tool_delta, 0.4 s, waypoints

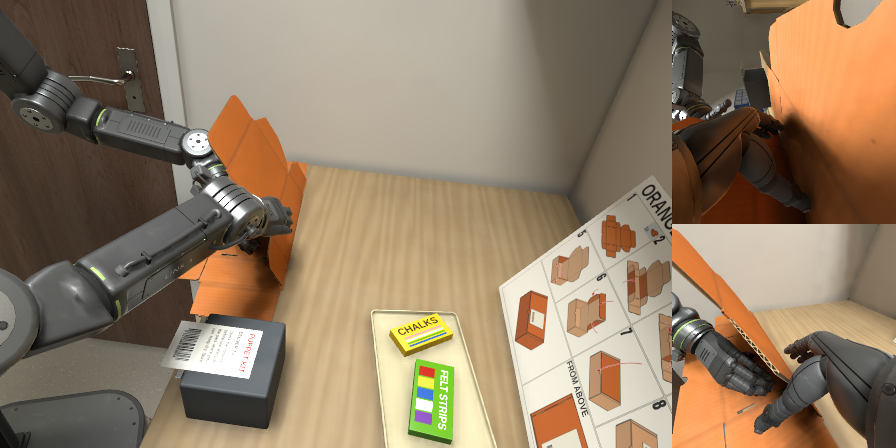R -106 498 641, -36 82 45, 78 -1 63, 81, tips 12 -12 103, 18 88 104, 3 90 105, -11 90 102, -24 88 86. L -114 581 720, 79 61 -12, 9 8 99, 81, tips 9 12 101, 18 -87 105, 3 -90 105, -11 -90 102, -24 -88 86. Base. Camera 1442, 4 60 80, 100 -7 0

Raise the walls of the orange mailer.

R492528485485531520500t501502500i500502499m500500500r500500500l500500500 L506502504499501501492t507494501i506513503l500500500 B500500500
